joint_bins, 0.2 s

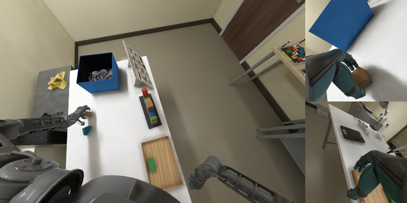R joints 30 75 -95 125 -109 66 61, 87 -301 113, 1 0 -100, -98 17 -1, 60, tips 15 9 125, 23 84 125, 6 85 125, -10 40 65. L joints 8 83 -80 85 -45 -25 140, 258 632 39, -4 19 -98, -98 -22 0, 62, tips 15 -8 125, 24 -85 126, 6 -85 126, -10 -40 66. Torso joints 505. Base. Head 17 69. Camera 213 17 903, 35 11 -93, 30 -95 0

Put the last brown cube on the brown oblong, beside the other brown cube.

128 128 128 128 128 128 128 161 128 128 128 128 128 128 128 128 128 128 128 128 127 124 128 123 125 128 130 164 128 128 128 128 128 128 128 128 128 128 128 128 128 128 128 128 128 128
